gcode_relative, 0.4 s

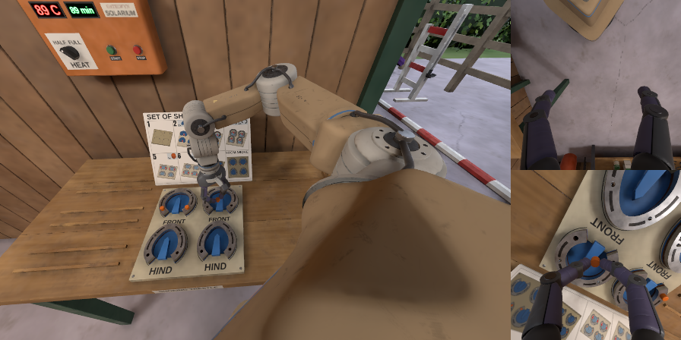R 397 -322 83, 0 0 -100, 33 94 0, 11, tips 0 -15 146, 0 12 146. L 307 314 97, 0 0 -100, -63 77 0, 126, tips 0 74 147, 0 -73 147. Base. Head -56 44. Camera 65 -68 609, 40 -60 -70, -83 -56 0

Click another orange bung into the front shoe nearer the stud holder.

T1 G91 G1 X20.1 Y20.3 Z-2.9 A0.1 B-0.5 C2.2 S0.0
T2 G91 G1 X-0.3 Y-0.1 Z0.1
